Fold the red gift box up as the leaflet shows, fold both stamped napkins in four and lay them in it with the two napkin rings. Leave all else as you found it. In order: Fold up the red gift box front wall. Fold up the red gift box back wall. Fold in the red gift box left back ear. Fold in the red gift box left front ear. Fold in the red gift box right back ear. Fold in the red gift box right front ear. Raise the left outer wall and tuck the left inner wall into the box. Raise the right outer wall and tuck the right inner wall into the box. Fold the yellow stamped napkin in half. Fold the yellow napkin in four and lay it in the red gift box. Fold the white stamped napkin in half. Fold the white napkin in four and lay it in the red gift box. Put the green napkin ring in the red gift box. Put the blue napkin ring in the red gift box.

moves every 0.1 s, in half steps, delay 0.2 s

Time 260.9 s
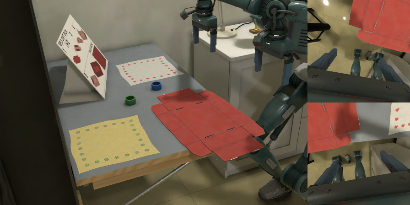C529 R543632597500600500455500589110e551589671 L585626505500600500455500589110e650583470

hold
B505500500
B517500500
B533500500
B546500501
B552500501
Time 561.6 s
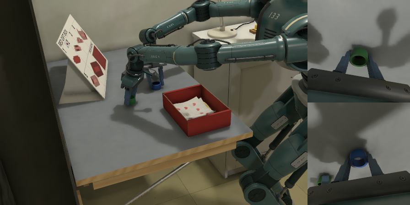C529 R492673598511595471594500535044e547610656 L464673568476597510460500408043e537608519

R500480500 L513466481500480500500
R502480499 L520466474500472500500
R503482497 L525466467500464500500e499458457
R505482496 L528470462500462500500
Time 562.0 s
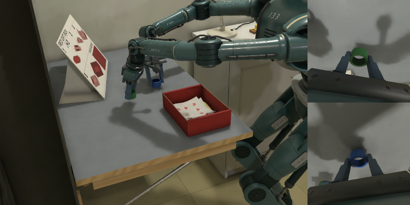C529 R492669598511595471594500535044e547608657 L466665564475597507473500404043e537603511

R505484496 L531472462500462497500
R508486494 L533474461500462497500
R511484491 L531474462500462500500
R514484491 L531476462500462500500
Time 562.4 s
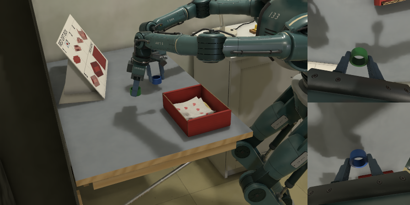C529 R493666597511595471594500535044e547606657 L472658556474597500502500400043e538595502

R515484490 L531480462499462498500
R516486487 L531482462499462498500
R519486485 L534486462499460498500e510478474
R520486484 L535488464500460500500e511478473
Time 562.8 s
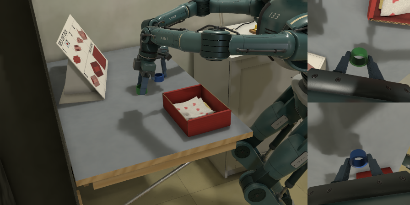C529 R496662595511595471594500535044e548604659 L479653548475597492530500405043e540591494

R520488486 L538490464502462499500
R519488485 L538494464500462497500
R519488485 L538498464499462498500
R519490485 L538498464499462498500
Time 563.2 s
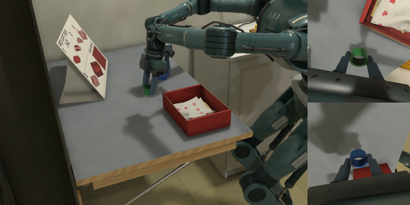C529 R500659592510595471594500535044e548603660 L487651540479597486556500417043e543587487

R519490485 L538496464500462500500
R517488486 L541498464500462500500
R517488486 L541498464499462498500e514490473
R517490486 L539498466499462498500e514488476
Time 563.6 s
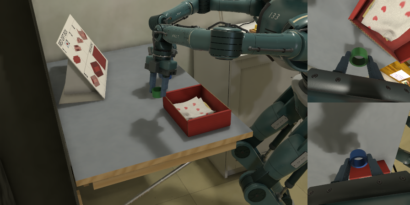C529 R504657589510595471594500535044e549602660 L496650533483597480577500437043e545586481

R519490485 L538500467500462500500e514492476
R519490485 L537502470500462500500
R520490486 L540502473499462498500
R518490488 L541502474499460498500
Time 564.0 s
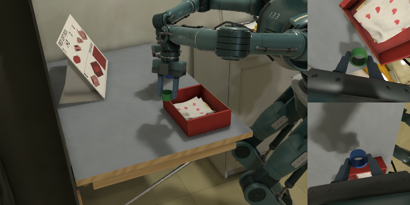C529 R508655586510595471594500535044e549600660 L504650525490597476592500461043e549584475

R517488486 L541504477500462500500
R517488486e498484494 L540508480502462499500
R519490485 L542510482500462497500
R517490486 L541510484499462498500e512498483
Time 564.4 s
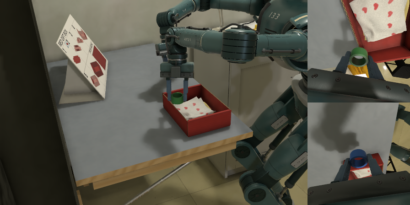C529 R512652583510595471594500535044e549598660 L513651520497597474599500489043e552585470

R516490487 L541510487500462500500e513496481
R514492489 L540510489500462500500
R512494490 L537510488499466498500
R508496494 L526508491499474498500
